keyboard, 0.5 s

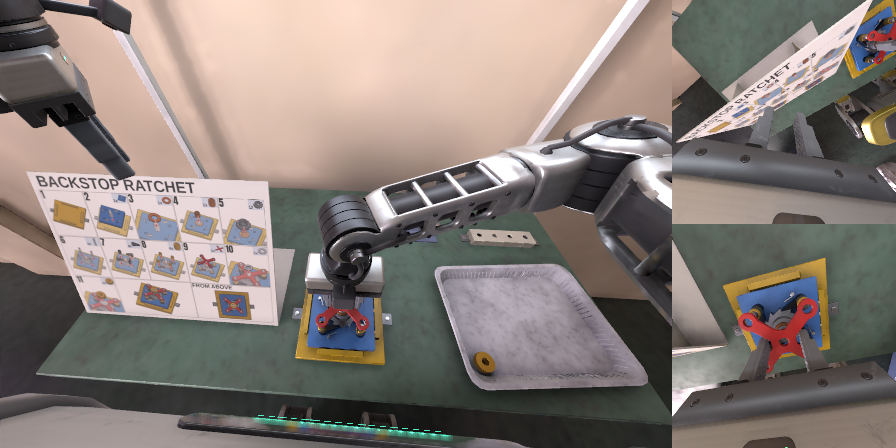R 13 406 158, 0 100 0, 100 0 -6, 41. L -282 170 248, 0 100 0, 63 1 -78, 30. Base. Head 4 50. Camera 501, 0 77 64, 100 0 0

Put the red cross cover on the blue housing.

R> f11 w1 x10
